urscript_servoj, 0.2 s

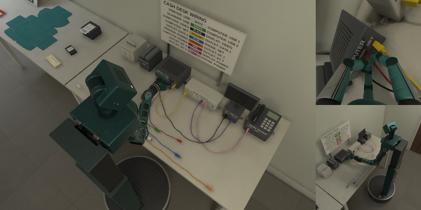R joints -29 9 95 114 30 62, 609 171 55, 77 1 -64, -64 -2 -77, 3, tips 0 4 144, 11 6 152, -11 6 151. Torso joints 595. Base. Camera -162 -403 1292, 40 35 -85, 63 -77 -3
servoj([-0.4988, 0.1552, 1.6577, 1.9915, 0.5294, 1.0815])
rq_move(250)
set_thumb([0.000, 0.004, 0.144])
set_index([0.011, 0.006, 0.152])
set_middle([-0.011, 0.006, 0.151])
set_torso([0.595])
set_base([0.000, 0.000, 0.0000])

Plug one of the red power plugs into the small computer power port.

servoj([-0.4879, 0.1792, 1.6184, 1.9807, 0.5119, 1.0992])
rq_move(186)
set_thumb([0.000, 0.018, 0.132])
set_index([-0.029, -0.017, 0.112])
set_middle([0.029, -0.016, 0.112])
set_base([0.000, 0.000, 0.0002])
